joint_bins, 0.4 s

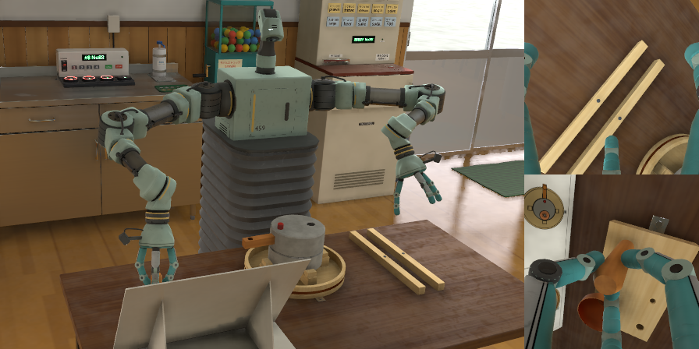R joints 84 66 -99 82 -123 69 21, 560 -518 107, 32 -11 -94, -89 29 -34, 23, tips 0 -17 146, 17 10 146, -19 11 146. L joints 98 65 -108 129 -156 90 31, 503 336 200, 56 15 -82, 81 -29 50, 142, tips 0 82 146, 71 -41 147, -71 -41 147. Torso joints 366. Base. Camera 1941 -907 958, -84 40 -36, 41 91 7

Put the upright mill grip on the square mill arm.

145 132 129 135 126 149 119 14 128 128 128 128 128 128 128 128 128 128 128 128 128 128 128 128 255 128 128 128 128 128 128 128 128 128 128 128 128 128
